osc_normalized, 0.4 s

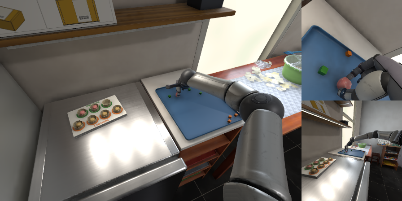R 617 -400 27, 0 0 -100, 91 -41 0, 11, tips 13 23 104, 13 55 105, 5 37 59, -9 34 52. Base. Camera 126 -34 562, 65 -27 -71, -38 -92 0

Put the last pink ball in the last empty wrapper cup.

[0.035, 0.156, 0.260, 0.002, 0.002, 0.054, 1.00, 0.000, 0.000, 0.000, 0.000, 0.000, 0.000, 0.000, 0.000, 0.000, 0.000, 0.000, 0.000, 0.000, 0.000, 0.000]
